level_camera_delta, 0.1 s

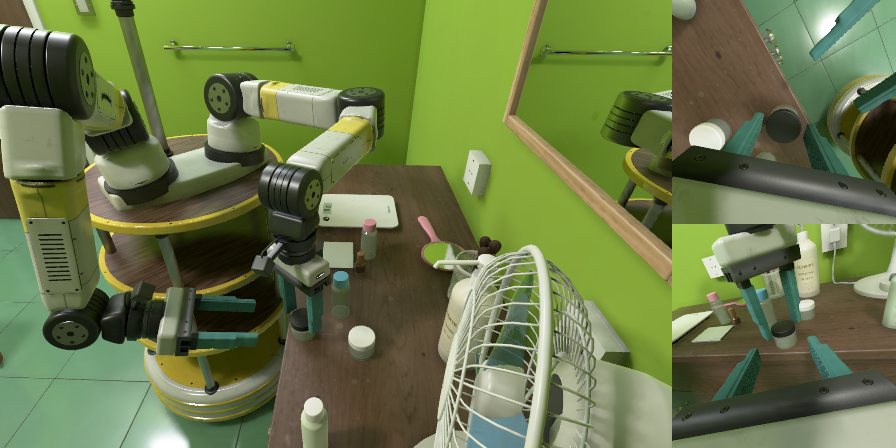R -153 518 444, 93 29 22, 23 0 -97, 68. L -60 525 466, 2 100 -3, -71 4 70, 60. Camera 573, 0 56 83, 100 -1 0

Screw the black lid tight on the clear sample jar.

R500500500 L486508501505480502500
